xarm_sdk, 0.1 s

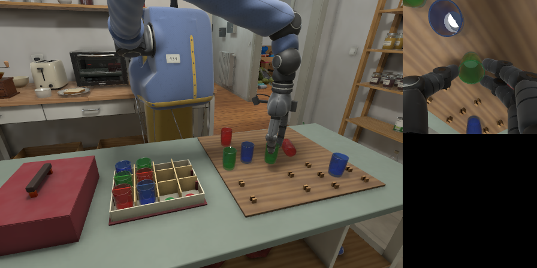R 730 100 78, 1 0 -100, -60 80 -1, 34, tips 0 -29 176, 15 29 178, -15 28 178. Base. Camera 1199 -387 404, -82 39 -42, 42 91 1
arm.set_servo_cartesian([729.9, 99.7, 77.9, -179.5, 0.5, -143.0])
arm.set_gripper_position(192)
arm.move_thumb(0.0, -28.7, 176.2)
arm.move_index(15.2, 28.6, 177.8)
arm.move_middle(-15.2, 27.8, 177.5)
base.move(0.0, 0.0, 0.0)

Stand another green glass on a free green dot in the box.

arm.set_servo_cartesian([730.4, 99.4, 91.9, -179.5, 0.5, -143.0])
arm.set_gripper_position(111)
arm.move_thumb(0.0, -20.1, 173.8)
arm.move_index(15.2, 20.4, 175.8)
arm.move_middle(-15.2, 21.2, 175.7)
